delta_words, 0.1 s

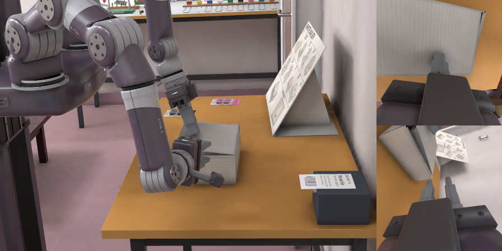R 5 525 1328, 39 15 91, 13 -99 11, 26. L -16 544 1534, 30 93 -22, -20 -17 -97, 0. Base. Camera 652, -2 33 94, 100 5 0

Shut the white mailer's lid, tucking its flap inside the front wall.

R right 47 up 2 near 42 tipnear 3 cw 4 tipright 4 L left 3 down 12 away 1 tipaway 0 B500500500
